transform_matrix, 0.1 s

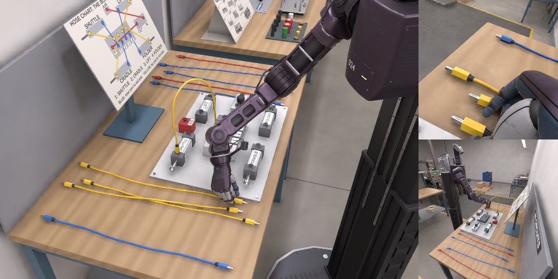R 398 -59 880, -40 15 -90, 50 86 -7, 15, tips 13 20 105, 13 58 106, 6 36 62, -8 34 55, -18 33 50. Base. Camera 656 779 1839, -16 -75 -64, -98 21 -1
matrix: -0.770 0.499 -0.398 0.398 0.480 0.864 0.153 -0.059 0.420 -0.073 -0.905 0.880; gripper: 0.015; thumb: 0.013 0.020 0.105; index: 0.013 0.058 0.106; middle: 0.006 0.036 0.062; ring: -0.008 0.034 0.055; little: -0.018 0.033 0.050
base: 0.000 0.000 0.000

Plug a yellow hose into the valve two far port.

matrix: -0.775 0.491 -0.399 0.394 0.473 0.868 0.151 -0.054 0.420 -0.072 -0.905 0.872; gripper: 0.014; thumb: 0.013 0.021 0.105; middle: 0.006 0.037 0.062; little: -0.018 0.033 0.051
